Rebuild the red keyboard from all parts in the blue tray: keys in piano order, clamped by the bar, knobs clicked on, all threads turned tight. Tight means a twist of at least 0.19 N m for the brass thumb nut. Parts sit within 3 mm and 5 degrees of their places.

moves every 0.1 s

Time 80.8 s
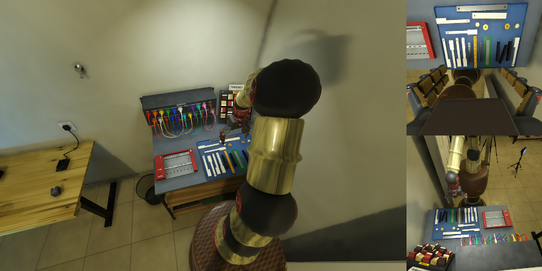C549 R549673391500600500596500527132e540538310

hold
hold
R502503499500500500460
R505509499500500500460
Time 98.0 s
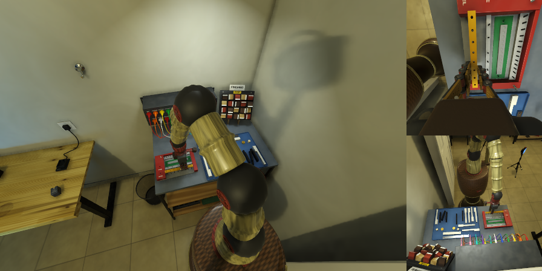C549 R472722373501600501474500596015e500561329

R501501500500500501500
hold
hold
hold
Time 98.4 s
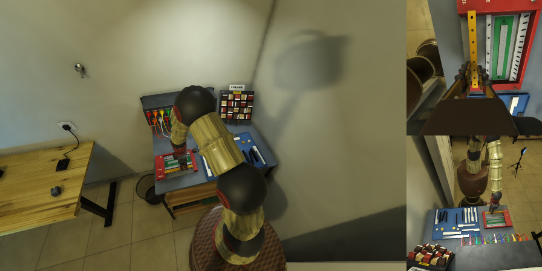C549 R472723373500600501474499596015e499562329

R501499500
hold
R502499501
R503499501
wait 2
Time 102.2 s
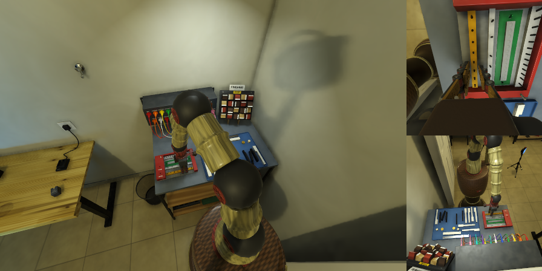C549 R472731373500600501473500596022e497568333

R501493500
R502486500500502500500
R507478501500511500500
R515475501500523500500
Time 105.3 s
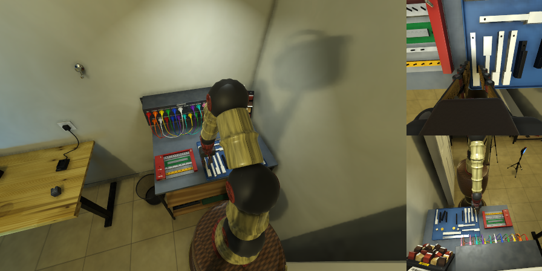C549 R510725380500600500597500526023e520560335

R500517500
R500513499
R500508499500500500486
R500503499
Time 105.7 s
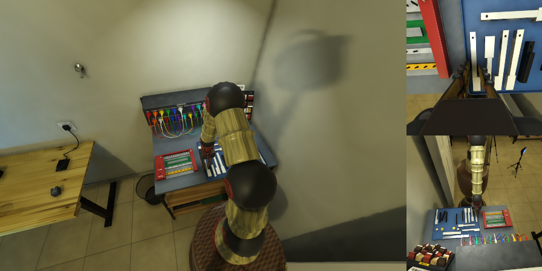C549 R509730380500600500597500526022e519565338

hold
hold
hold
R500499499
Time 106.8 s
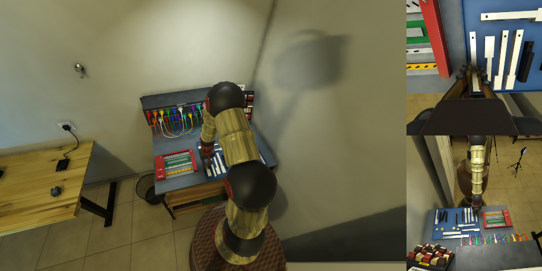C549 R509729380500600500597500526012e519564337

R484474498
R467474498
R452477498
R442482497
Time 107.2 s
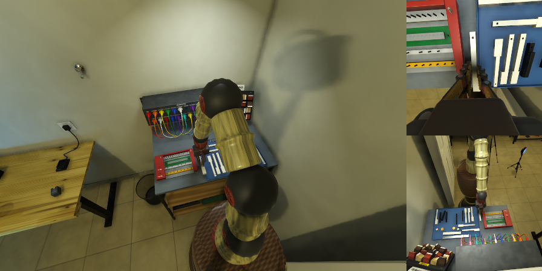C549 R497719380501600500597499526012e514558331

R438485497
R436488496500499501500
R435490497
R436493497
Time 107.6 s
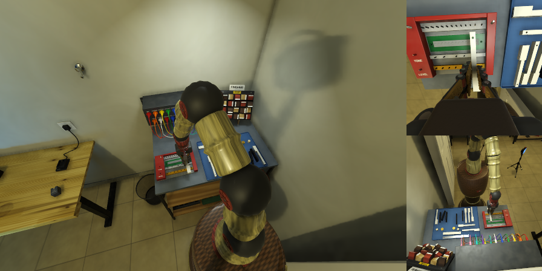C549 R476715379501600500596499526012e502558327

R437495498
R440498498
R445503497
R456509498
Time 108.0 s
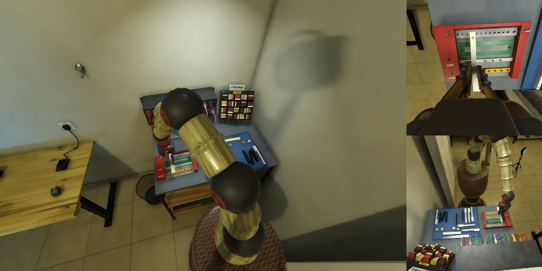C549 R449714378501600500596499526012e490563326

R468513499
R484514500
R495511500
hold
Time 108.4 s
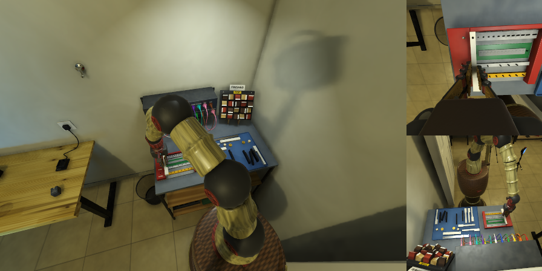C549 R440719377501600500596499526012e484568328

R501500500
hold
hold
hold
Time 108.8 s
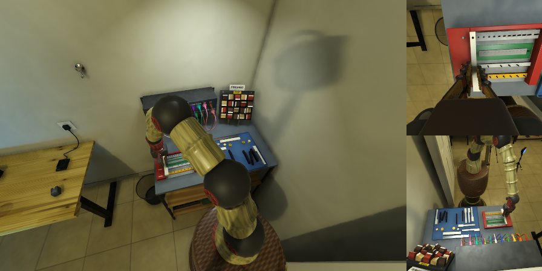C549 R440720378500600500596500526012e484568328

hold
hold
R503498500
hold
hold
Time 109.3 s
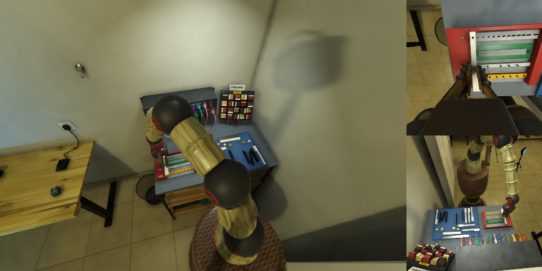C549 R440720378500600500596500526012e484568328

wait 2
R502501500
R502503500
R502504500
R501504500
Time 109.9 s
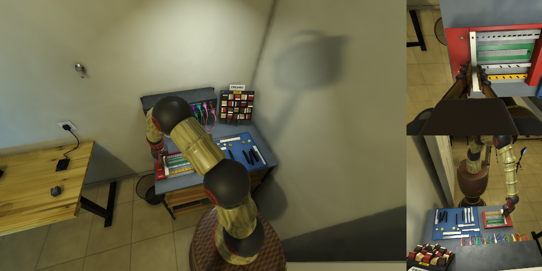C549 R440722378500600500596500526012e484569329

R501504500
R501505500
R501504500
R502504499
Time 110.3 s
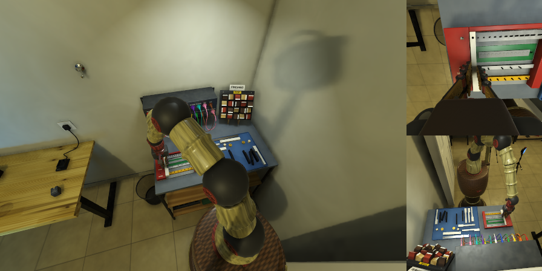C549 R440724378500600500596500526012e483571330

hold
R501500500
R501498500
hold
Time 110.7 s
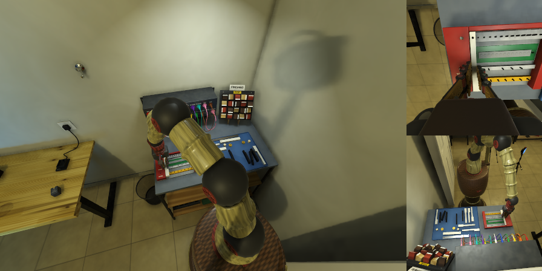C549 R440725378500600500596500526012e483572330

hold
R501498500500499500510
R501499500500500500504
R501499500500500500500
hold
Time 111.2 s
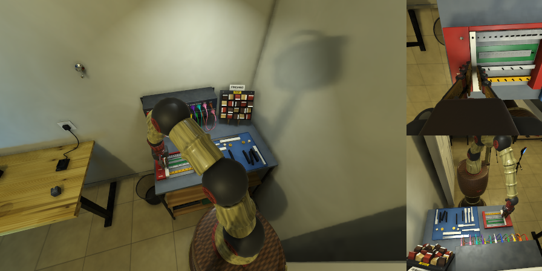C549 R440725378500600500596500527013e482572330

hold
hold
hold
hold
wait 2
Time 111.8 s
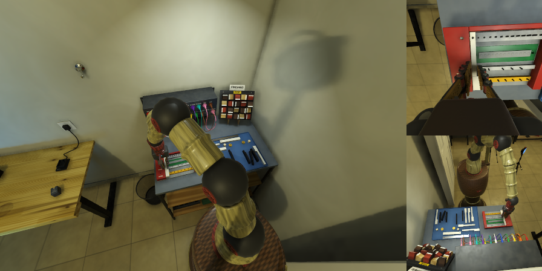C549 R440725378500600500596500527016e482572330

R502492500
R505485500500500500504
R515478501
R529477502
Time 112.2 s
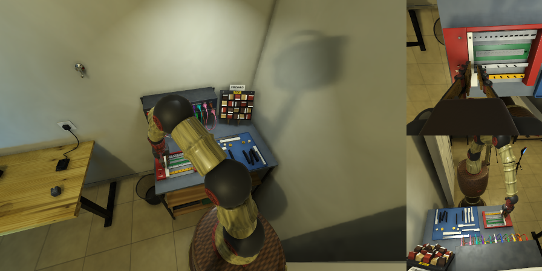C549 R444720378500600500596500527016e485568329

R547479506
R560484508
R568490509
R570493509
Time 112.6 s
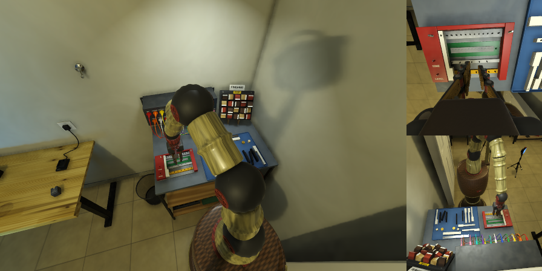C549 R466714382500600500596500527020e498561328

R571496508
R570497509
R570498509
R571499509500501499500
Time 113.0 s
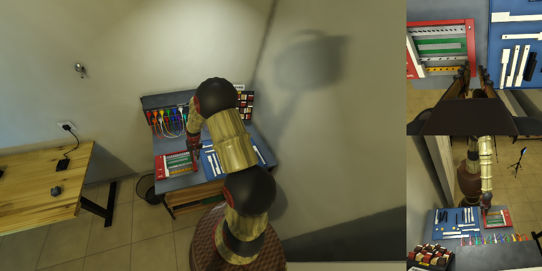C549 R494713385499600500596501527020e512557330

R571500509
R570501509
R567504508
R563508508
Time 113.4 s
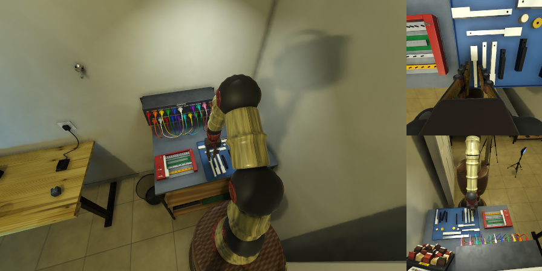C549 R520715389499600500597501526020e526557333

R552512507
R539515505
R522516502
R509513500
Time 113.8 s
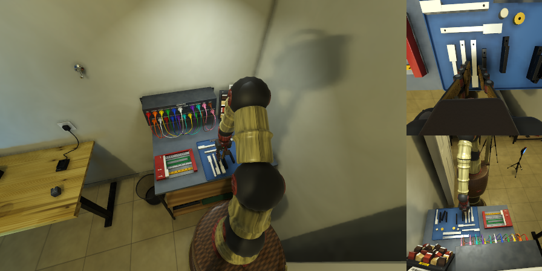C549 R534721391499600500597501526020e534561337

R501506499
hold
hold
R500499499
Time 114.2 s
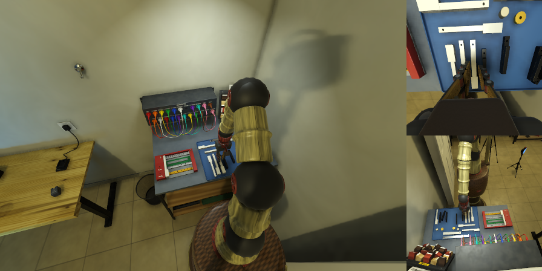C549 R534722391500600500597500526020e535562339

hold
hold
R498499499
hold
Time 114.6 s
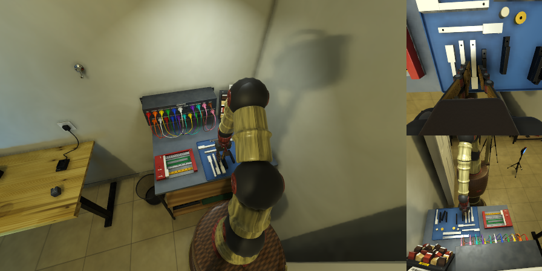C549 R534723391500600500597500526020e534562339

hold
hold
R500503498
R500508498
R500514498
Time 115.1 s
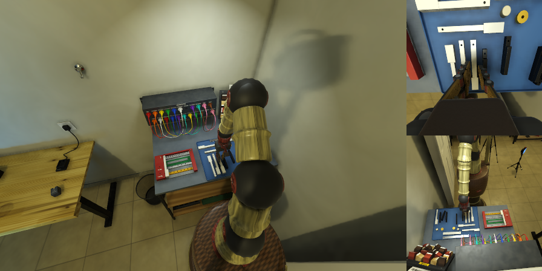C549 R534725391500600500597500526020e534563340

R500515499
R500513498
R500507499501500500490
R500503498
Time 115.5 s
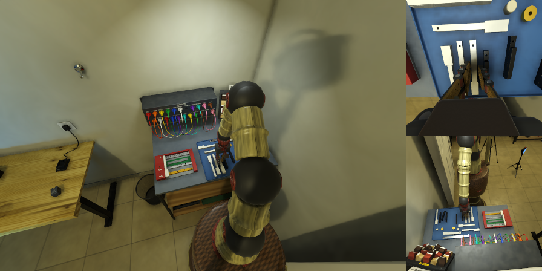C549 R534730390500600500597500526020e534567343

hold
hold
hold
hold
